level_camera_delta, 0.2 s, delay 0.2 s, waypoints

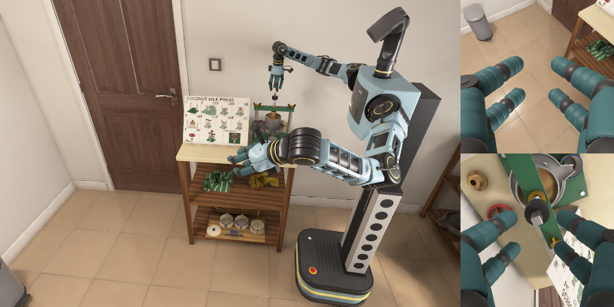R 268 553 1515, 0 100 0, -48 0 -88, 36, tips 19 -26 131, 19 26 131, -19 26 131, -19 -26 131. L 24 432 603, -62 56 55, 66 0 75, 25, tips 19 20 131, 19 -21 131, -19 -21 131, -19 20 131. Base. Camera 907, 0 56 83, 100 0 0

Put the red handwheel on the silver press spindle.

R500500501500500500501t500500500i500500500m500500499r500500500 L500500500500500500499t500500500i500500499m500499500r500500500 B505442516
